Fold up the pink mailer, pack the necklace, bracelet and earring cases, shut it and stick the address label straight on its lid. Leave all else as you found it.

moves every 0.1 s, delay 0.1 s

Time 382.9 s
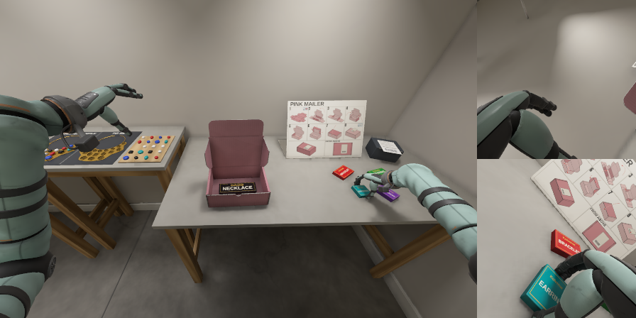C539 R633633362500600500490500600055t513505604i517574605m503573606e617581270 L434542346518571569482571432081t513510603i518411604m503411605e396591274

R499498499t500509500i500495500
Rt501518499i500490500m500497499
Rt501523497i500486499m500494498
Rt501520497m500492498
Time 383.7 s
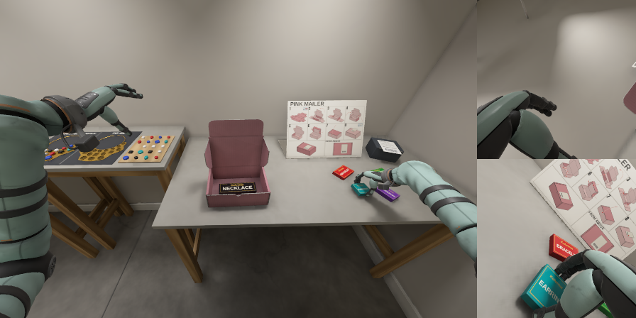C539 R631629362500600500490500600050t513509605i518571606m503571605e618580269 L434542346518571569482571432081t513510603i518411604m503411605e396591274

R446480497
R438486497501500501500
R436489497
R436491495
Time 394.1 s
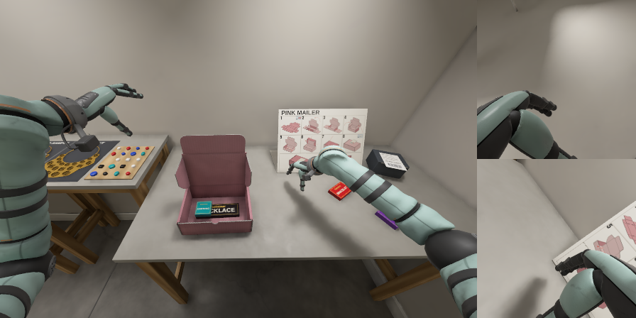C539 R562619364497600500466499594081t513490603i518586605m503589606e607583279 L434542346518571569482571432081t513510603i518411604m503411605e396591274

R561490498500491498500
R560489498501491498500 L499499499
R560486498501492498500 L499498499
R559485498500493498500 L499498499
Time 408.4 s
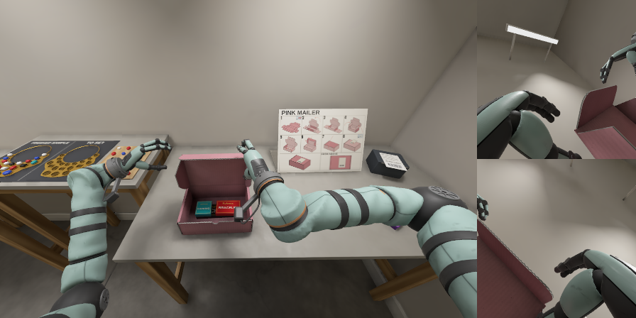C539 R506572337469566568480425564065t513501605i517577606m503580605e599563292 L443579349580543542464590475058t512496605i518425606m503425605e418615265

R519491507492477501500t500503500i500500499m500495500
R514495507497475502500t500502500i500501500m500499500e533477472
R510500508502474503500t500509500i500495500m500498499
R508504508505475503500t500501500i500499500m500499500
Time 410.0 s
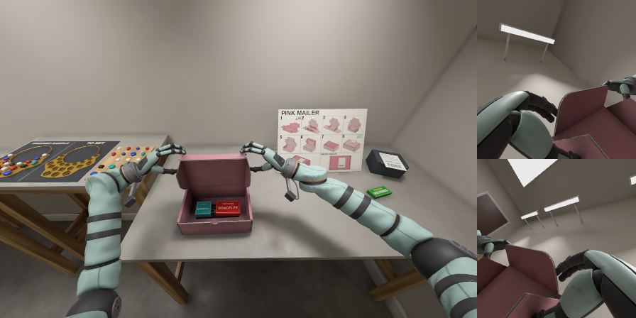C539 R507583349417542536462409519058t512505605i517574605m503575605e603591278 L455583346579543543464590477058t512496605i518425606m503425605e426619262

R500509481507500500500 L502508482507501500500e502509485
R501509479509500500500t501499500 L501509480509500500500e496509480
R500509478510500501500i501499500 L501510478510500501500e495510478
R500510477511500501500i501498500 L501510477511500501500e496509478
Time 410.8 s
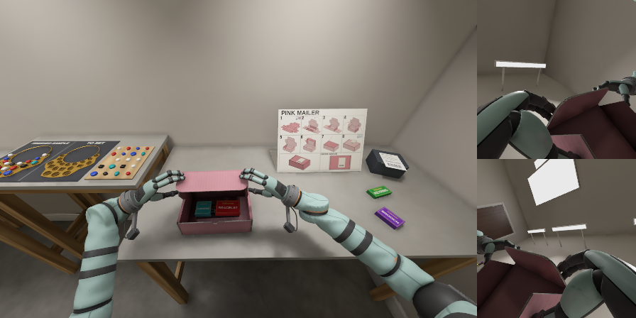C539 R508592333416530546463407494059t513504605i518576605m503576605e602607264 L456592330579530554463593503059t512496605i518425606m503425605e424627245

R500508489506500501500i500498500 L500508489506500500500m500501500e498503490
R500502496502500500500
Rm500498500
Rt500501500i500498501
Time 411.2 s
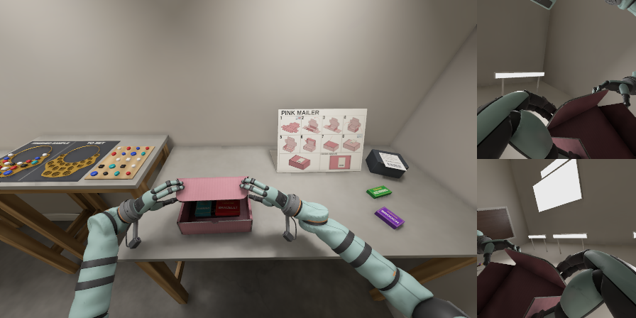C539 R508595329416526548464408487059t513504605i518575605m503575605e601611259 L456595327579526556463592510058t512496605i518425605m503425605e423628240

hold
hold
L500499499
Rt500503500
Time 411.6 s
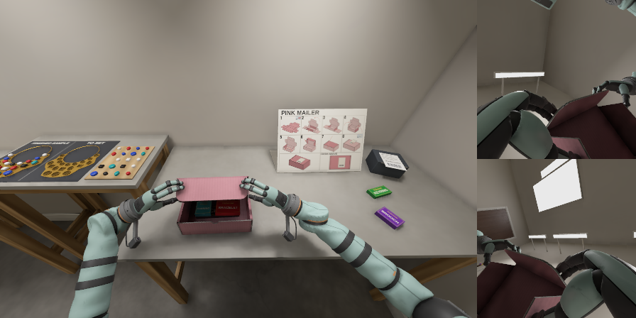C539 R508595329416526548464408487058t513504605i518574606m503575605e601611259 L456595327579526556463592510058t512496605i518426605m503425605e423628240

Rt500507500i500497500m500497500 Li500500499
hold
Ri500496500m500497500
Rt500505500i500496500m500496500 Li500499501
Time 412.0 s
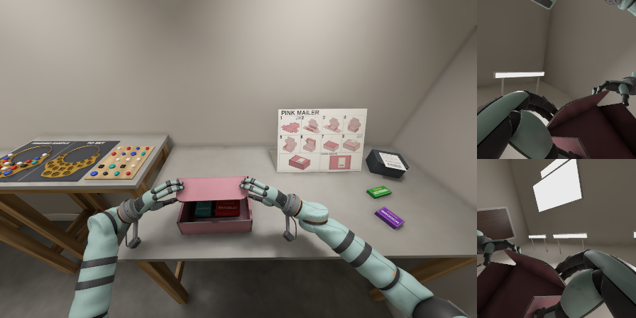C539 R508595329416526548464408487052t512509605i518573606m503574605e601611259 L456595327579526556463592510058t512496605i518426605m503425605e423628240

Ri500496500m500496500 L500499499
Rt500501500
Rt500499500i500498500
Rt500498500i500499500m500498500
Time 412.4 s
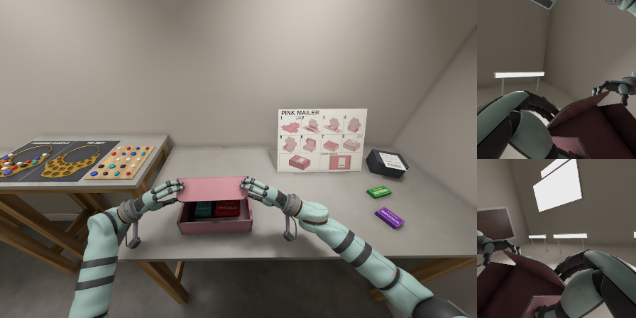C539 R508595329416526548464408487049t512511605i518572606m503573605e601611259 L456595327579526556463592510058t512496605i518425606m503425605e423628240

Rt500498500 L499498499t500501500i500499500m500499500
Rt500497500i500501500m500499500 L490491498499500500500
Rt500495500i500503500m500501500 L482484496496498500500
Rt501493500i500504500m500503500 L486479496488494500500m500499500
L496476497480490500500
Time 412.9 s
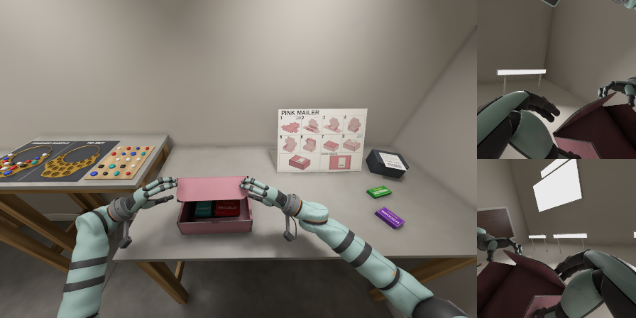C539 R508595329416526548464408487054t512507605i518574606m503575606e601611259 L451591326577530556462593503060t512497605i518424606m503424605e420627239

L503475498477487499500
L504475499476487499500e475490497
Rt500499500 L506477499476487499500e473486505
Ri500501500m501500500 L509480500476487499500e475484512
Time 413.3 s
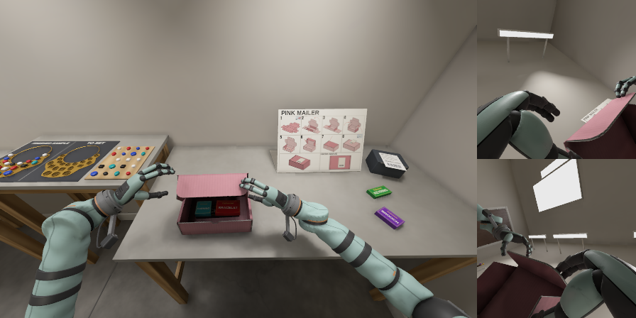C539 R508595329416526548464408487061t513503605i518577606m503577606e601611259 L451582326567550555465587464060t512497605i518424606m503424605e409624237

Rt500505500i500498500m500498500 L514484501476487499500e484485522
Rt500507500i500496500 L519488502475487499500e493486531
R500499499 L525494504475487498500e502486539
Rt500505500i500496500m500496500 L531498505475486499500e509484544
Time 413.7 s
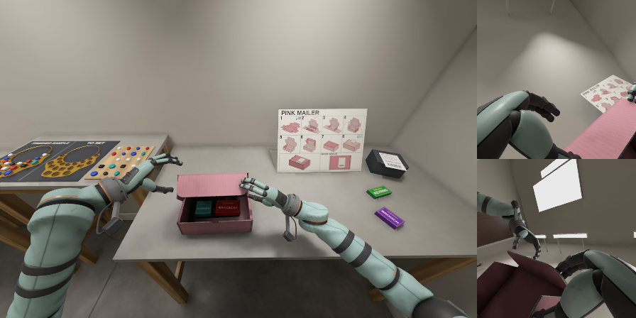C539 R508595329416526548464408487056t513507605i518576606m503577606e601611259 L460577327557570543479563426060t512497605i518424606m503424605e402616250

Rt500505500i500495500m500495500 L533499506475486499500e514480549
L533499506475487499500e517476550
L533501505475487499500e520473549
Rt500501500m500496500 L534501505476487499500
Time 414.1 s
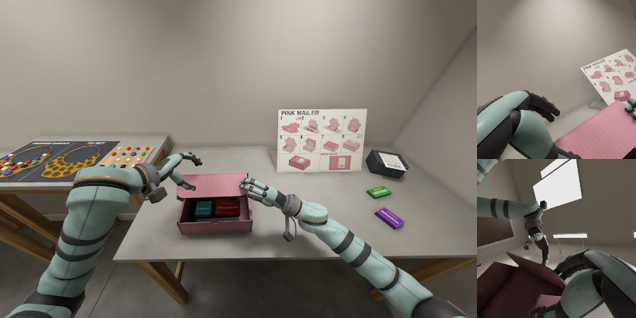C539 R508596329416526548464408487050t513511605i518573605m503575606e600612259 L473578329551581527495535406060t512497605i518424606m503424605e407609266

Rt500499500 L535504505481490499500
Rt500498500i500499500 L536507505488493500500
L532511504494496500500
R501498499t500498500m500498500 L526514502
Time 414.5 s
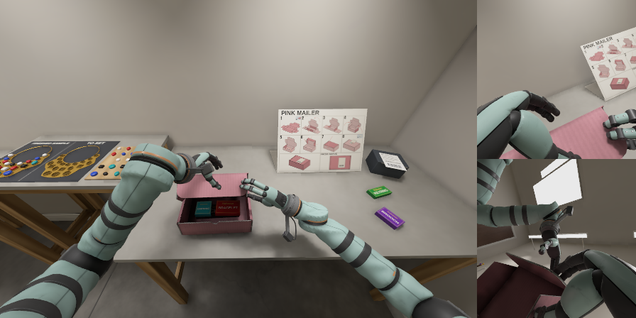C539 R507596329416526548464408487050t512510605i518572605m503574606e600611258 L488581331549586514508511401060t512497605i518424606m503424605e418599282

R507491498498500498500 L515517498
R514482499495501496500i500501500 L505518494
R512479505489502492500t500494500i500503500m500502499 L500511495
R506482512482503488500t500494500i500504500m500504500 L499503497
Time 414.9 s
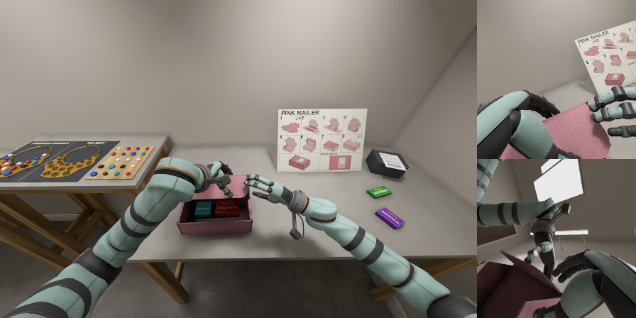C539 R512590330419536546457410496052t512508605i518573606m503573606e609602261 L494589330549586514509511401062t512498604i518424606m504422605e422604280

R503485516480504486500m500503500 Lm500502500
R502489517480504486500
R502495518479504486500 Li500498500m500501500
R501502518479505486500 Lt500494500i500501500m500502500
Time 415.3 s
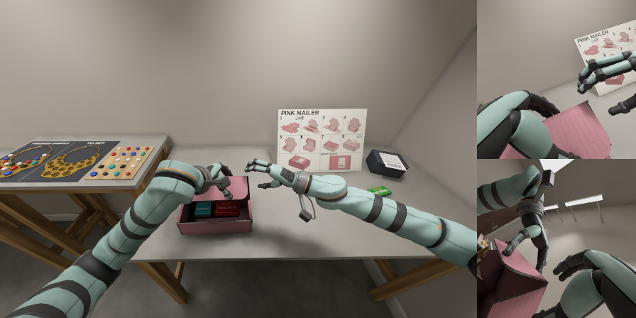C539 R513588337432565535440424525060t512503605i518576606m503576606e616571275 L494589330549586513509511401062t513498604i518424606m504423605e422604280

R499510518479505485500 Lt500490500i500505500m500503500
R497516518479504485500 Lt501486500i500508500m500505500
R497519519480504485500 Lt500491500i500504500m500504500
R497521519480504485500 Li500504500m500505500
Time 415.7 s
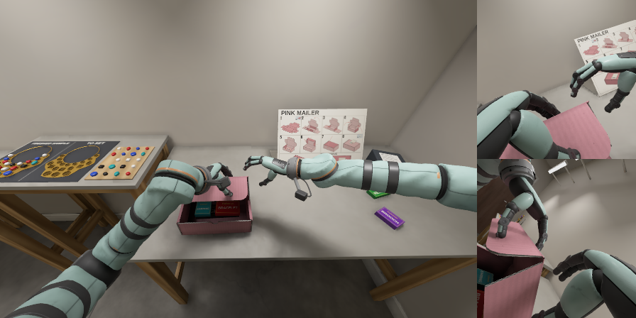C539 R513596345450585514429450550060t512503605i518576606m503576606e606544287 L494589330549586513509511401050t514488605i518428606m504425605e422604280

R497521519480505484500 Lm500505500
R497522519480505484500 Lt499499500i500502500
R496524518480504485500 Lt499501500i500501500m499503500
R494528516481504486500
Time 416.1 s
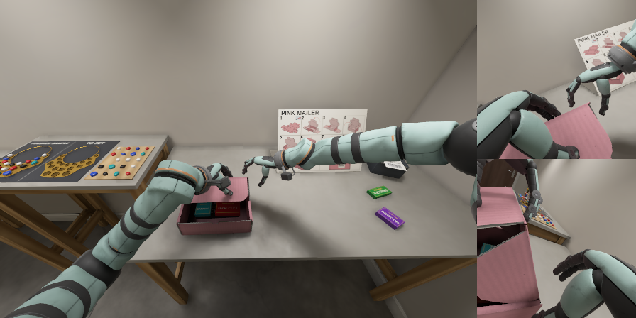C539 R513605353467594492426480564060t512503605i518576606m503576606e589531294 L494589330549586513509511401048t513488605i518430606m504427605e423604280

R491531509488503490500 Lt499502500i500499500
R489532499495501495500 L500500499
R492525491 L500505499504500500500
R495513488500500499500 L500512499508500501500t500501500m500501500
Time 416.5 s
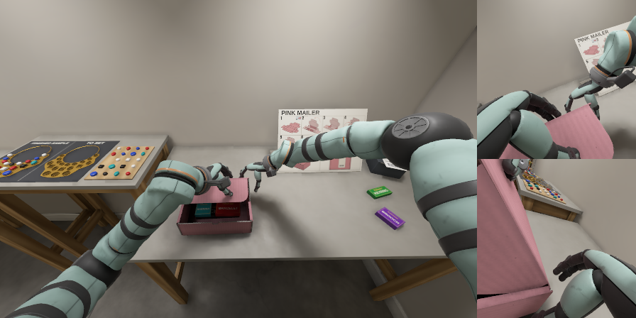C539 R510619355478595477427499569060t512503605i518576605m503576606e571535301 L494590330549586515509513401049t513490605i518429606m503428605e422605278

R497505490 L500516499509500501500
L500517500508500500500
L500517500507500500500t499501500i500499500
L500518500507500500500
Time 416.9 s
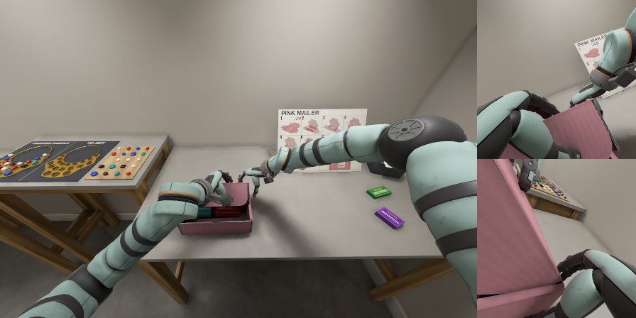C539 R509621353479595478427500569060t512503605i518576606m503576606e571535302 L494597331549584524508523403051t514491605i518429606m503428605e420609274

L500518499507500500500
L500517496507500501500
L500517494507500501500
L500517494506500500500
